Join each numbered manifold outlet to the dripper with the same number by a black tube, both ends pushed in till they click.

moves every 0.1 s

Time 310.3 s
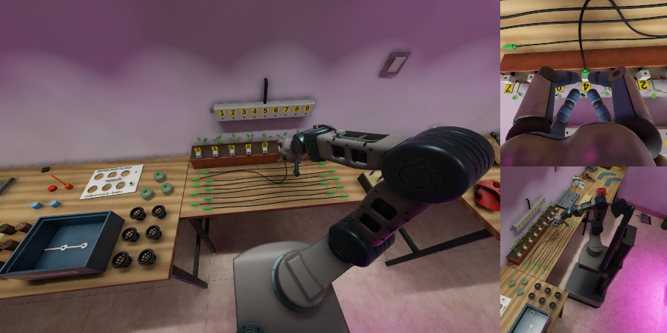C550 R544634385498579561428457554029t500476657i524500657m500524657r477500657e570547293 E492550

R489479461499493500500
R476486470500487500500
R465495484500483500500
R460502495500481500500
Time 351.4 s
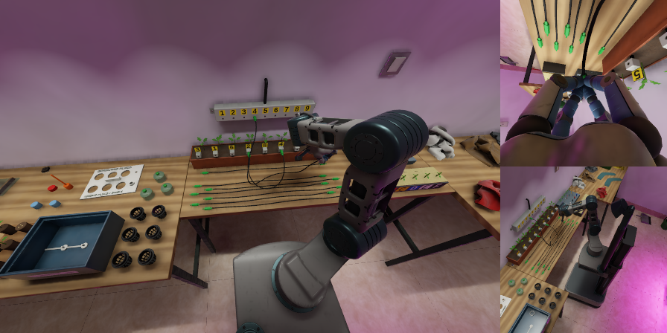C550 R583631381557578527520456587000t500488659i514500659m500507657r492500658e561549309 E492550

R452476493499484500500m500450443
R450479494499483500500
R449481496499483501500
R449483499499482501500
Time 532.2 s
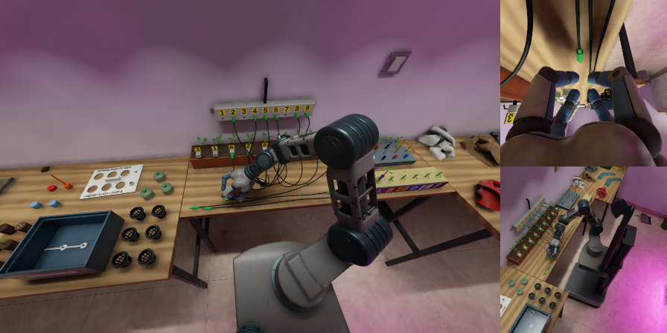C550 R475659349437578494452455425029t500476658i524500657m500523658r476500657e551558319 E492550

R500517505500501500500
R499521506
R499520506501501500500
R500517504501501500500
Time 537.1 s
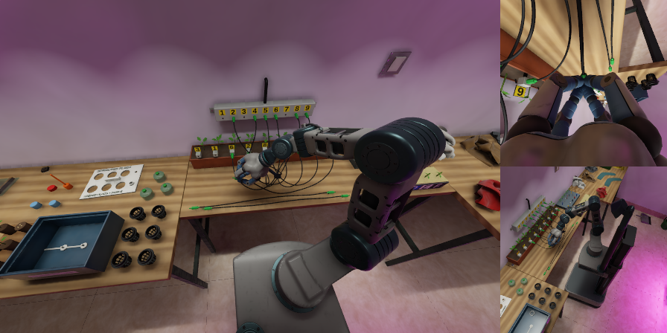C550 R490639359440578516428456446000t500487659i514500659m500506657r490500658e564550303 E492550

R529478515500519499500
R529479516500518499500
R529479517500518500500
R529479517499519500500
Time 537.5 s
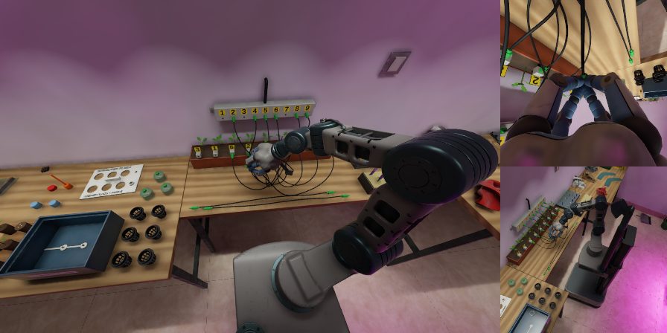C550 R504630366446578532416456468000t500487659i514500659m500506657r490500658e570547292 E492550

R529480517499519499500
R529481518500518499500
R529481518500518499500
R528481519500519499500
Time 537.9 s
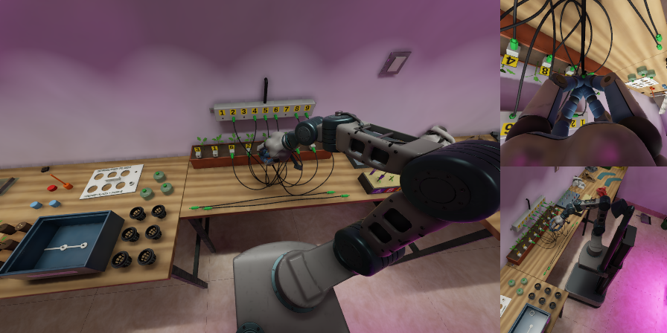C550 R516622374458579544410456493000t500487659i514500659m500506657r490500658e574546285 E492550

R527482520500519499500
R528482520500518500500
R529483520500518500500
R529484521500519499500
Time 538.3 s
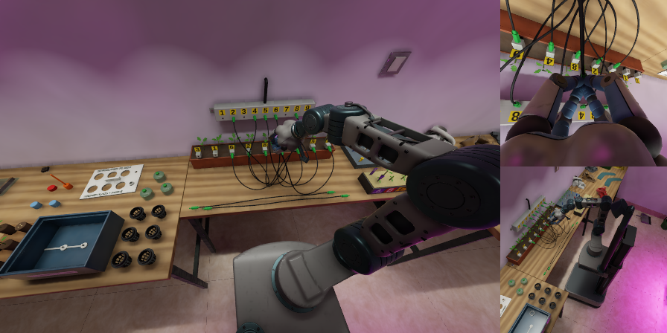C550 R529614383471579554412456517000t500487659i514500659m500506657r490500658e575546283 E492550

R527485523500519499500
R527485523499519499500
R528485524499519499500
R526486527500518499500
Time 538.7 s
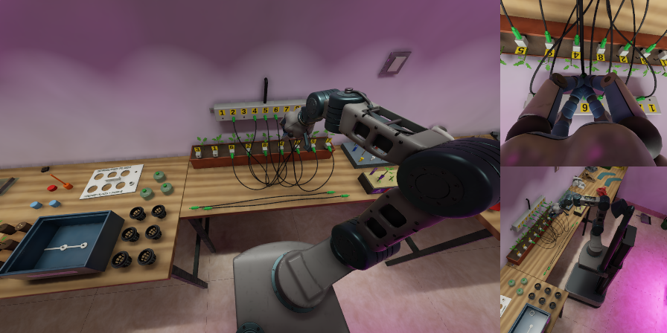C550 R542608393488580559420457542000t500487659i514500659m500506657r490500658e573546287 E492550

R518491535500514500500
R509495543500509500500e488506537
R502499543
R499502535
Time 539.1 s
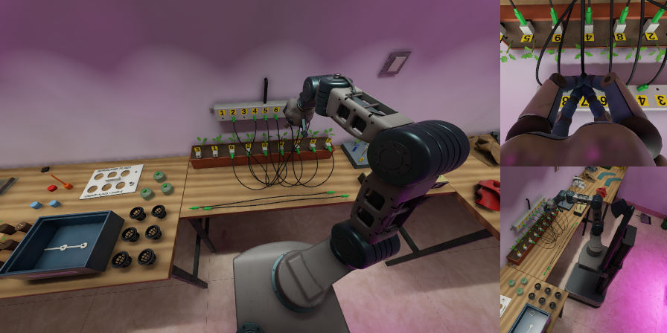C550 R545606410494580559425457551000t500487659i514500659m500506657r490500658e568548301 E492550

R497502527
R497502519
R499501510
hold
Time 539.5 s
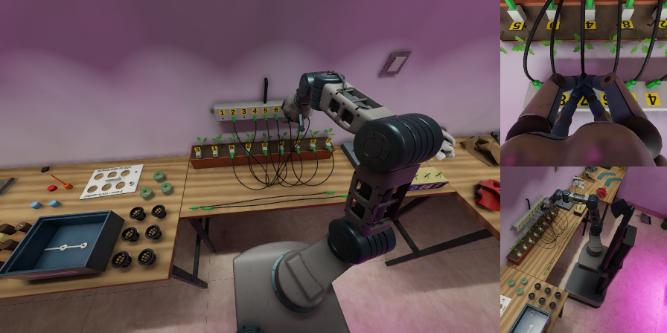C550 R545607417494580559425457550000t500487659i514500659m500506657r490500658e566550309 E492550

hold
hold
hold
hold
R499499502
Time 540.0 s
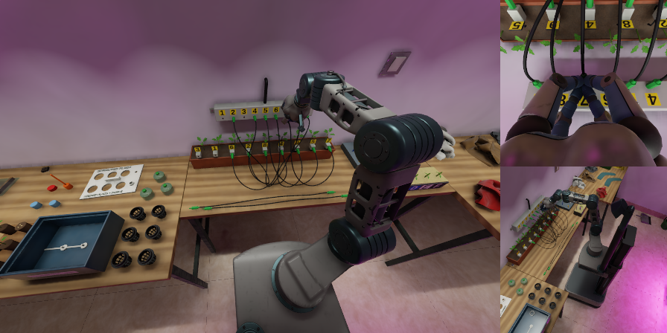C550 R545607417494580560425457550000t500487659i514500659m500506657r490500658e566550309 E492550

R498497504501501499500
R499498505
R498499505
R500500505
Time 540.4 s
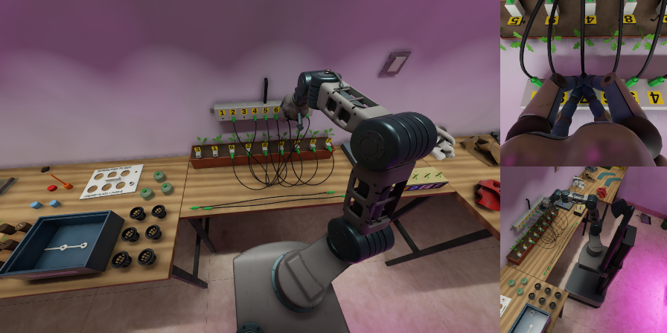C550 R544606419495580560425457550000t500487659i514500659m500506657r490500658e565551310 E492550

R499500506
R499500506
R499500506
R499499507
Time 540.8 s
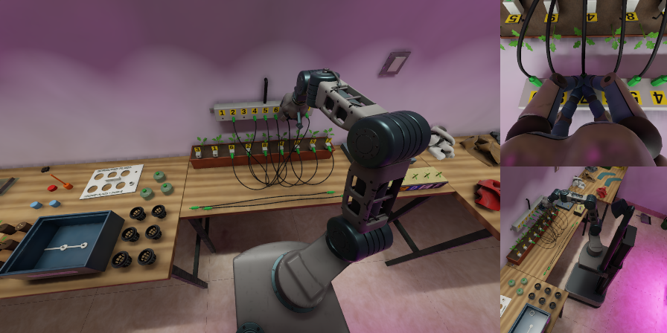C550 R544606421496580560425458551000t500487659i514500659m500506657r490500658e564551313 E492550

R498499509
R500500500500500500500
hold
R500501498
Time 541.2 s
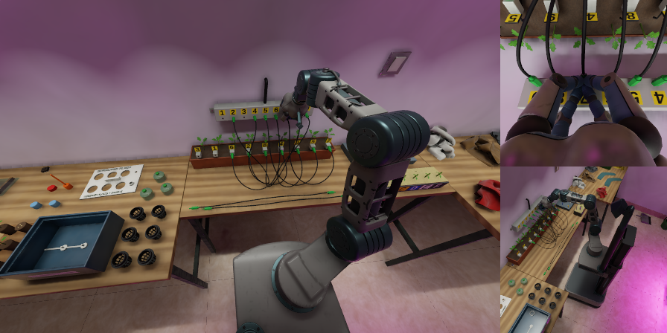C550 R544606421496580560425458551000t500487659i514500659m500506657r490500658e564551313 E492550

hold
hold
hold
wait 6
R499499500501499500500t500532477i456500464m500464468r539500467
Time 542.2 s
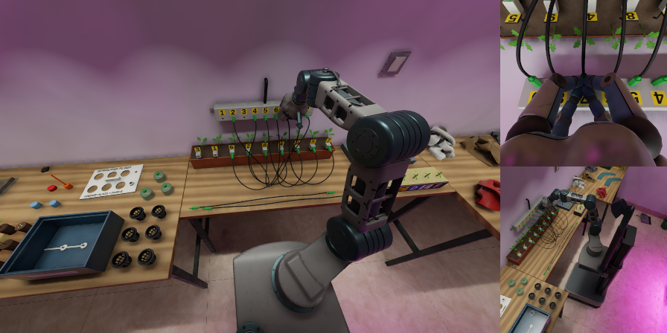C550 R544606421496580560425458551000t500487659i514500659m500506657r490500658e564551312 E492550

R499499502502499501500t500542465i446500443m500453448r549500447
R499499504503500501500t500543463i445500440m500452445r550500444
R499499505503500500500
R498499506504500500500m500453445r550500443
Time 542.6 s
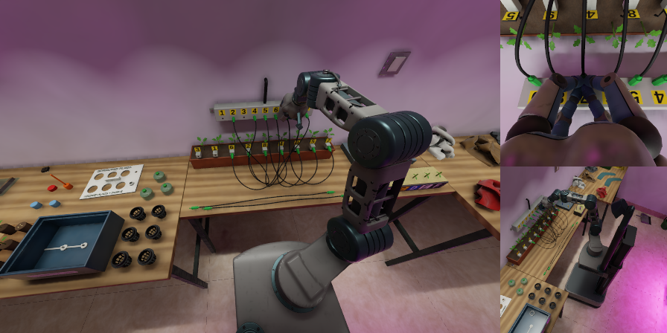C550 R544606422495579562425457550000t500487659i514500659m500505656r490500657e565551312 E492550

R498499508505500501500
R498499509
R498498511503500501500
R499499513m500462454r552500442
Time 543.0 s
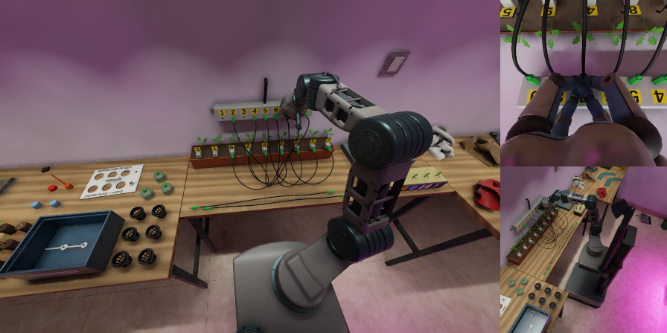C549 R544606423495577564425455548000t500487659i513500659m500496651r489500658e565551312 E492550

R499499514503500500500
R499501513
R499500515
R498500517
